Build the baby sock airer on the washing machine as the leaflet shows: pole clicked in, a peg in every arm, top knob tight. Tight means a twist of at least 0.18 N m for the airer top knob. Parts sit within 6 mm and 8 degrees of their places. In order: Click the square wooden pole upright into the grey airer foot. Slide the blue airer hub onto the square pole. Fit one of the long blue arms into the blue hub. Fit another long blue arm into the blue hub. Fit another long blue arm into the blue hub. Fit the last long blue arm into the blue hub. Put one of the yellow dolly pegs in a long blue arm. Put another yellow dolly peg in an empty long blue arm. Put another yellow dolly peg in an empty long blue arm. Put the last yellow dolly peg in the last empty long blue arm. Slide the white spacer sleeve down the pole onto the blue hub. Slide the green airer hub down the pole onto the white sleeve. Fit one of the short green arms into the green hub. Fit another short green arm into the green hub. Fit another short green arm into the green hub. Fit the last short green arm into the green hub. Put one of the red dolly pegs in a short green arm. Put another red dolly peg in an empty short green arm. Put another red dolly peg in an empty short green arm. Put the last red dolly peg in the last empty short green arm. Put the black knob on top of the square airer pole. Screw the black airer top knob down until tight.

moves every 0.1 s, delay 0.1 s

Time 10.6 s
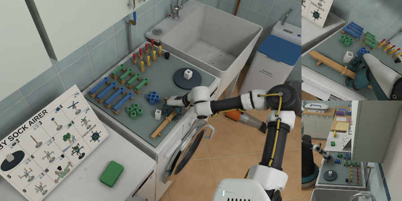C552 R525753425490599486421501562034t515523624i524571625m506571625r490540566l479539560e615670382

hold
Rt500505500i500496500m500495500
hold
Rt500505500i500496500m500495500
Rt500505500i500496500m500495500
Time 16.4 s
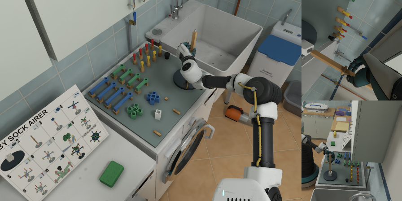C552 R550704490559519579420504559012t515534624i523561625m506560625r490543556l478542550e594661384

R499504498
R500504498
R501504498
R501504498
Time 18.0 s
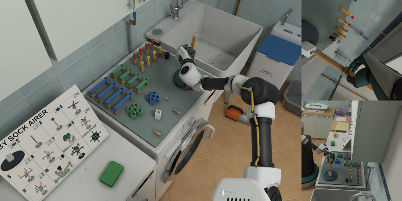C552 R550706490560517578420504560012t515533624i523560625m506559624r490543556l478542550e593663385

hold
hold
hold
R499497499498502498500
R499497499496503497500
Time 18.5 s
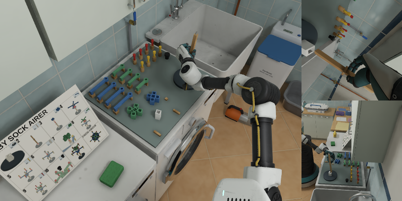C552 R550705490560517578420504560012t515532624i523560625m506558624r490543556l478542550e593662385

R498496499496502496500m499495499
R499497498496502497500
R499497498498501498500
hold
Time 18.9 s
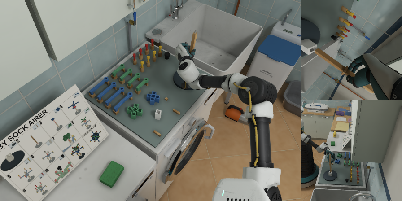C552 R549705491563518575422511562012t515532624i523560625m506558625r490543556l478542550e590661384

hold
hold
R501498498501500498500
R501498498501500496500
R501499498501499497500
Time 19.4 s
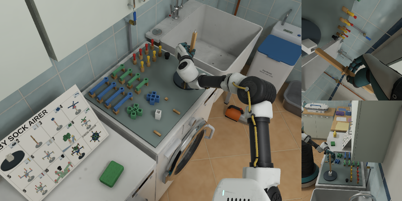C552 R549705491563517575423512562012t515532624i523560625m505558625r490543556l478542550e589660384

R500498499
hold
hold
hold
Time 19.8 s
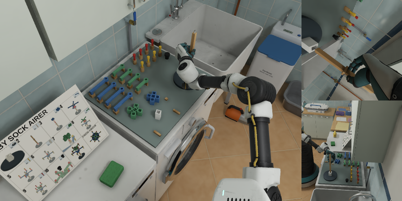C552 R549705491563515576422513562012t515532624i523560625m505558625r490543556l478542550e589661384

R500499498
R500501498
R501503498
R501503498
R501504498
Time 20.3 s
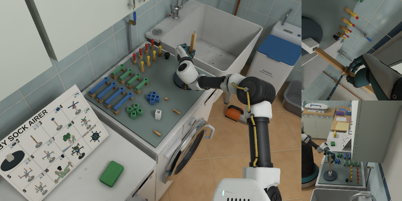C552 R549707491563515576422513562012t515532624i523560625m505558625r490543556l478542550e589661385

R500504498t500512497i500495498
R500505498
R500506498
hold
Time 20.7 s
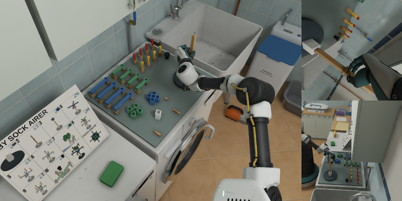C552 R549708491563515576423513562012t514532625i524560625m505558625r490543556l478542550e588662385

Rt503512497
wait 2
R500500498t504513497
R500496498
R500493498
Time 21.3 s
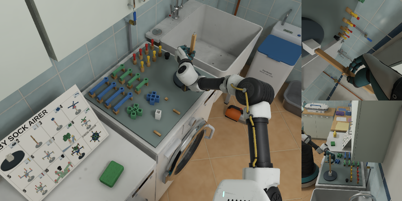C552 R549708491563514576423513562012t514532625i524560625m505558625r490543556l478542550e588662385

R501491498
R501491498
hold
hold
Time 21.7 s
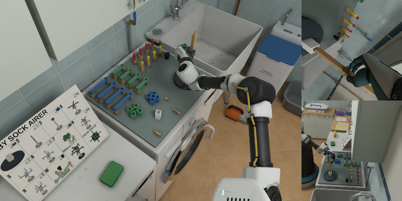C552 R550706491563515576422513562012t515533625i524561625m505558625r490543556l478542550e589661385

hold
hold
R499499499501501498500
R499500499502502497500
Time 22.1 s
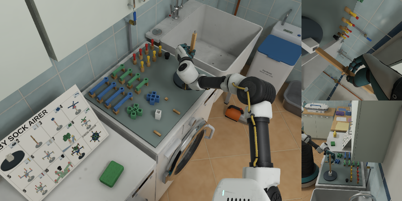C552 R550706491563515576423513562012t515533625i524561625m505558625r490543556l478542550e589661385

R499502499502502498500
R500503498
R501503498
R501504498
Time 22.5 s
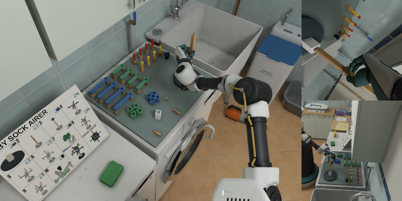C552 R549708491565512575424514564012t515533625i524561625m505558625r490543556l478542550e586662385

R501505498
R500507498
R500507499
hold
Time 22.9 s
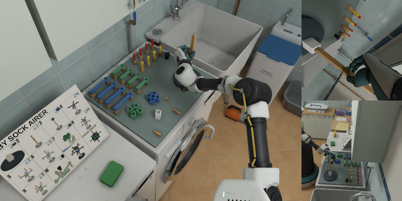C552 R549708491565511575424513564012t514532625i524560625m505558625r490543556l478542550e586663385

hold
hold
R500502498
R500498498
R500495498
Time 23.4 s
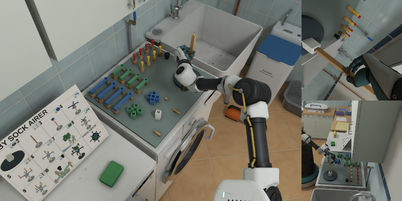C552 R549708491565511575424513564012t515532625i523560625m505558625r490543556l478542550e586663386

R501492498
Rt502511497m501496498
hold
Rm500496498
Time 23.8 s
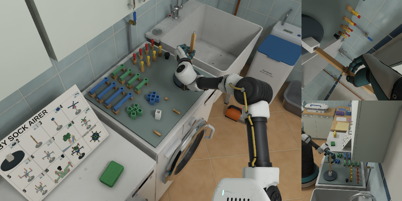C552 R549707491565512575424514564012t516532625i524560625m506558625r490543556l478542550e587662385

hold
hold
R500494499500499500500t501512496
R500492498501498501500
R500497498i498495498m500495497
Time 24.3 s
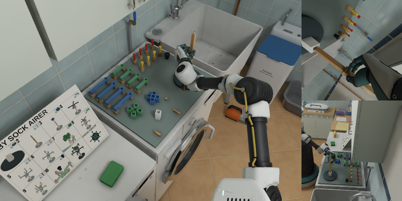C552 R549706491565512575424514563012t516533625i524561625m506558625r490543556l478542550e587662385

R500505498i498494498
R500507499
R500506498
R501504498
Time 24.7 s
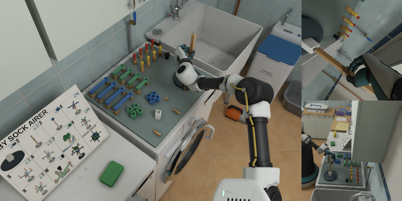C552 R549708491564512576423513562012t516533625i523561625m506558624r490543556l478542550e587662385

R501506498
hold
hold
hold
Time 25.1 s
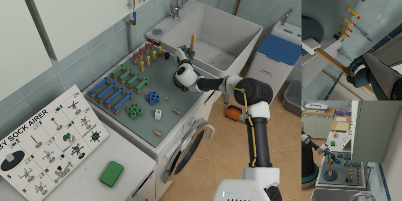C552 R549708491564511576423512563012t514532625i523560625m506558624r490543556l478542550e587663386

R500500499
R501496498
R501493498
R501490498
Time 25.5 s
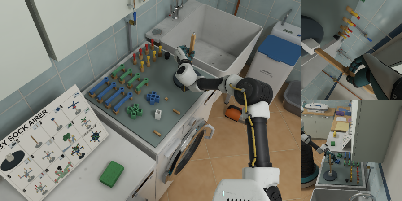C552 R549708491564512576423513562012t515532625i523560625m506558624r490543556l478542550e587663385

hold
R500494497
hold
hold
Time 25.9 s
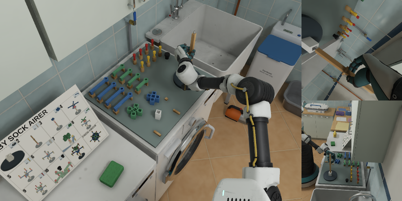C552 R549706491564512576423513562012t515532625i523560625m506558624r490543556l478542550e588662385

hold
R500498498499500500500
R501499498499501501500
R500500498t502513496i500496499m499496499
R500502499
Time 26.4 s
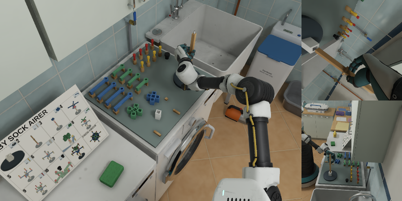C552 R549707491564514575423513563012t515532625i523560625m506558624r490543556l478542550e588662385

R500503499
R501504498
R501504498
R501506498
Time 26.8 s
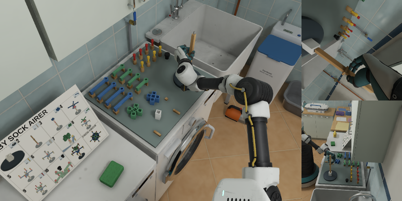C552 R549708491564513575423513563012t515533624i524561625m506559625r490543556l478542550e587662385

R500506499
R500506499
hold
hold
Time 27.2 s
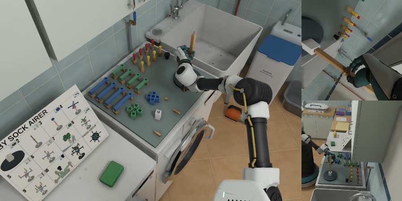C552 R549708491564513576423512563012t514533624i523561625m506559625r490543556l478542550e586663385

R501501498
R501497498
R501494498
R501492498
R500492498
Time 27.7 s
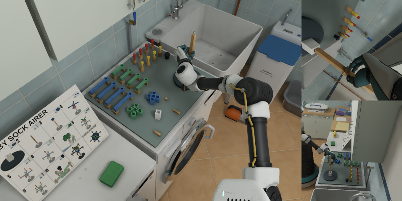C552 R549708491564514575423513563012t515533624i524561625m506559625r490543556l478542550e587662385

Rt501511497i499494498m500494497
hold
hold
hold
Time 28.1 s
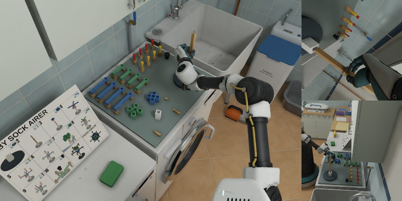C552 R549707491564514575423513563012t516533624i524561625m506559624r490543556l478542550e587662385

R502489497500502500500
R503482495500504500500
R501489496501505501500
R499503499501505501500
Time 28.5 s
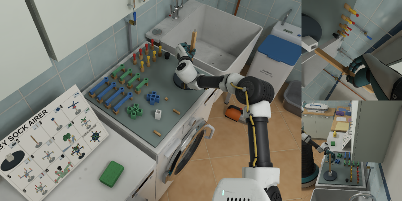C552 R550704491566514574425513565012t516533624i524561625m506558624r490543556l478542550e587660384

R499507501
R500502500501501500500
hold
hold
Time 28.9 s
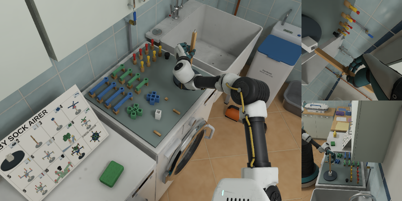C552 R550705491569513571428512568012t516533624i524561625m506558624r490543556l478542550e584661385

hold
hold
R499500498
R499501498
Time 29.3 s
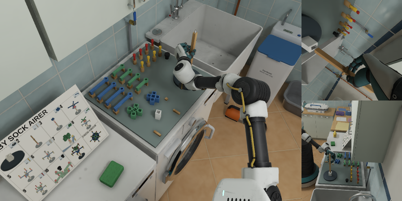C552 R550705491569513571428511568012t516533624i524561625m506558624r490543556l478542550e584661385

R500503498
R500504498
R501505498
R500504499
